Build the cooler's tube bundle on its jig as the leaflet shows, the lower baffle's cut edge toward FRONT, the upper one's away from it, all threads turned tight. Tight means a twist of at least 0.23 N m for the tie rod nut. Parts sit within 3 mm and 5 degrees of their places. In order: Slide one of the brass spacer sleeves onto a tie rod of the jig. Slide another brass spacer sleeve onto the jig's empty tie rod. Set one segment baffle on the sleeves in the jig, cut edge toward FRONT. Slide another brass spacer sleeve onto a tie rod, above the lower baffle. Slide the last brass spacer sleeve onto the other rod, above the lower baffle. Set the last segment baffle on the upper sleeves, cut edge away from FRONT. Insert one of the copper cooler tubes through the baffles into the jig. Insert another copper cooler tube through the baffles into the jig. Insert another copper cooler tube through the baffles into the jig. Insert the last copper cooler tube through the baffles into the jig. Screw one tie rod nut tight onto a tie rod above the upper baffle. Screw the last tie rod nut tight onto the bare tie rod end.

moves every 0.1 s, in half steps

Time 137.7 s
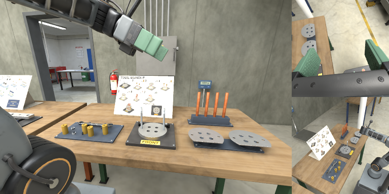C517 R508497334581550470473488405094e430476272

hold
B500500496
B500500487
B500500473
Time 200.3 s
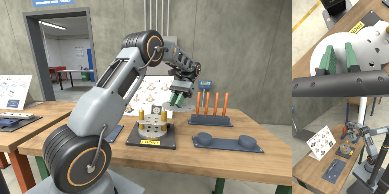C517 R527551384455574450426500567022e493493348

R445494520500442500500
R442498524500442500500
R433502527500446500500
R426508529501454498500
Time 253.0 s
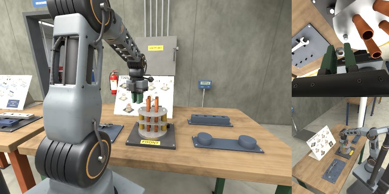C517 R488553404500600501585500447018e464474327

R523504501
hold
hold
hold
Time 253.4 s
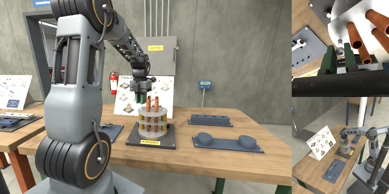C517 R491554404501600501586500448018e464474328

R500508500
R500514500
R500516500
R500514500
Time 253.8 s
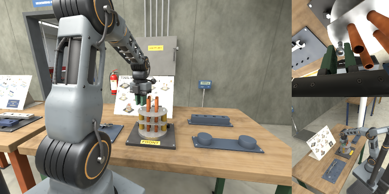C517 R491556404501600501585500448018e465475329

R500516500
R500518500
R500514500
R500510500
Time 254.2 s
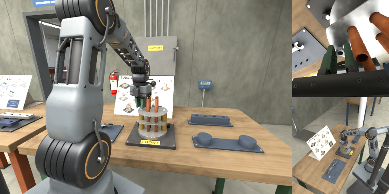C517 R491560404501600501585500448018e465475330

R500506500
R500506500
R500504500
hold
hold
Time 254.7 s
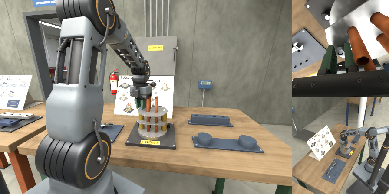C517 R491561403501600501585500448018e465475330

R500502500500544500500
R500502500500590500500
R500502500500610500500
R500502500500612500500
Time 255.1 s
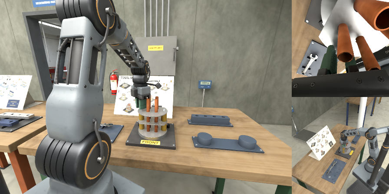C517 R491561403500600501549500413018e465475330

R500502500500612500500
R500502500500610500500
R500502500500610500500
R500502500500612500500
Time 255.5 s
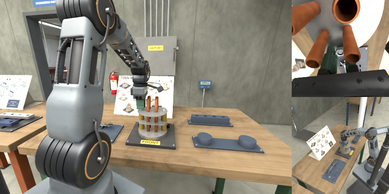C517 R491561404500600501471501404018e465475330

R500502500500612500500
R500502500500612500500
R500502500500610500500
R500502500500610500500
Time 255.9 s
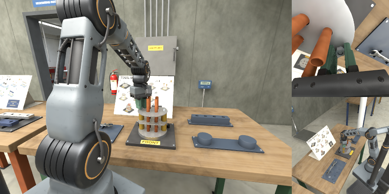C517 R491561404500600501410501455018e465475330

R500502500500610500500
R500502500500610500500
R500502500500610500500
R500502500500610500500
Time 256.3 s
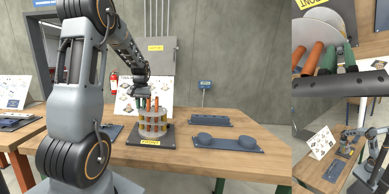C517 R491561404500600501406500534018e465475330

R500502500500610500500
R500502500500610500500
R498502499500610500500
R498502499500610500500
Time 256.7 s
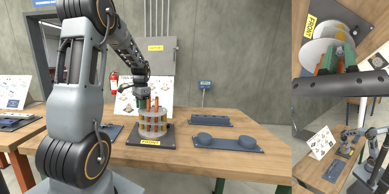C517 R491561404500600501459499591018e465475330

R498502499500610500500
R498502499500610500500
R498502499500610500500
R500502500500610500500
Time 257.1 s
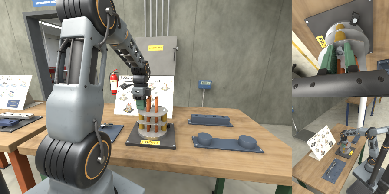C517 R491561403501600501538499593018e465475330

R500502500500610500500
R499502502500610500500
R499502502500610500500
R499502502500608500500
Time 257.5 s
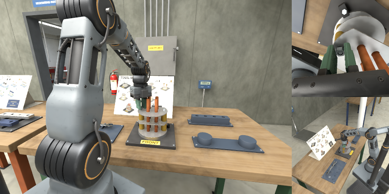C517 R491561403500600501593499537018e465475330

R499502502500592500500
R499502502500570500510
R499502502500538500505
hold
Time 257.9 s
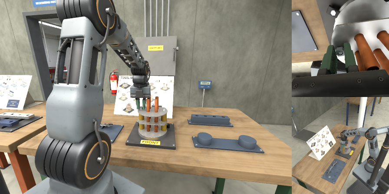C517 R491561403500600500599500487018e465475330

hold
hold
R500500500500500500500
hold
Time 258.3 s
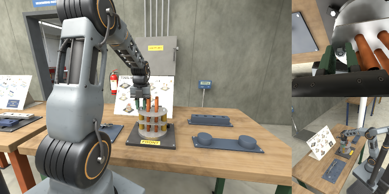C517 R491561404500600501599500486023e465475331

hold
R501500498500452500500
R501498498500406500500
R500498500500388500500
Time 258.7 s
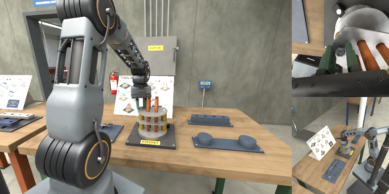C517 R491561403501600501596499529023e465475330

R500500500500388500500
R500500500500386500500
R500500500500386500500
R500500500500384500500
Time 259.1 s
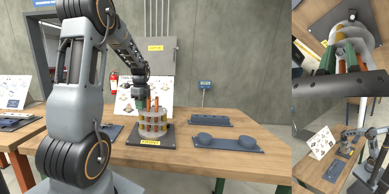C517 R491561404501600501543499590023e465475330

R500500500499384502500
R500500500499386502500
R500500500500386500500
R500500500500386500500
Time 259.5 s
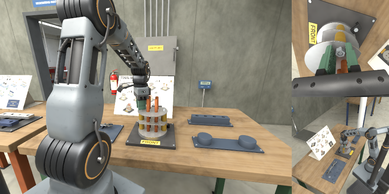C517 R491561404500600501462499592023e465475330

R500498500500386500500
R502500501500386500500
R500500500500384500500
R500500500500384500500
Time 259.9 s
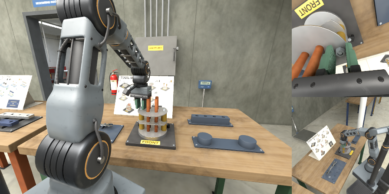C517 R491561404500600501406500533023e465475331

R500500500500386500500
R500500500500386500500
R500500500500386500500
R500498500500386500500
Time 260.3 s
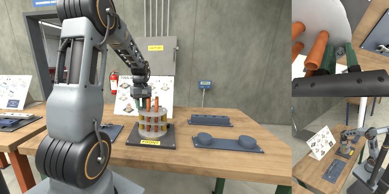C517 R491561404500600501412500452023e465475331

R500498500500386500500
R500500500500386500500
R500500500500386500500
R500500500500386500500
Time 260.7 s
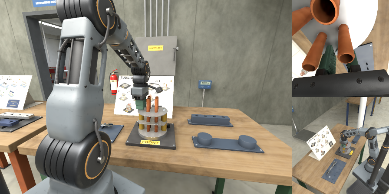C517 R491561404500600500477500403023e465475331

R500500500500386500500
R500500500500386500500
R500500500500388500500
R500500500500398500500
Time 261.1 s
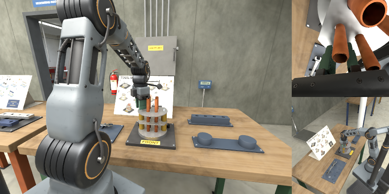C517 R491561404500600500555500417023e465475331

R500500500500412500500
R500500500500448500500
R500500500500482500500
hold
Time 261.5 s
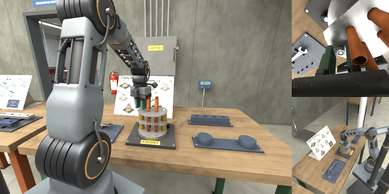C517 R491561404501600500579500438023e465475331

R502500501500500500477
hold
hold
hold
hold
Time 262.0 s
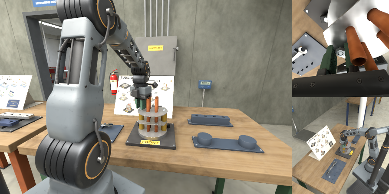C517 R491561404501600500579500438017e465475331

hold
R498498499500508500500
R498498499500546500500
R498500499500588500500
